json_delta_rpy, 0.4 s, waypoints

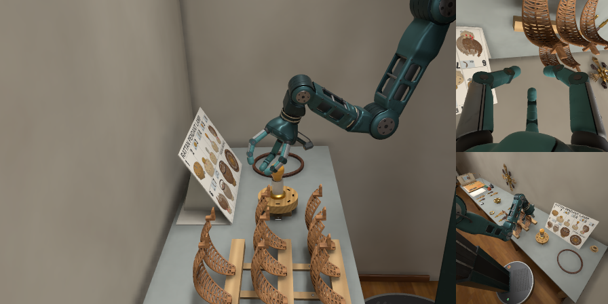R 375 393 267, 20 65 -74, -36 75 56, 46, tips 0 -31 153, 27 16 153, -27 15 152. Base. Camera -319 1245 855, 62 -65 -44, -74 -67 -7

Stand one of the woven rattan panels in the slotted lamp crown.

{"arm": {"position": {"x": -22.9, "y": 20.8, "z": 9.1}, "rotation": {"roll": -20.0, "pitch": -4.8, "yaw": 42.6}, "thumb": {"thumb_x": 0.0, "thumb_y": -0.3, "thumb_z": 0.3}, "index": {"index_x": 0.0, "index_y": -0.2, "index_z": -0.3}, "middle": {"middle_x": -0.5, "middle_y": -0.2, "middle_z": 0.1}}, "base": {"forward": 0.2, "left": 0.0, "turn_left": 0.0}}
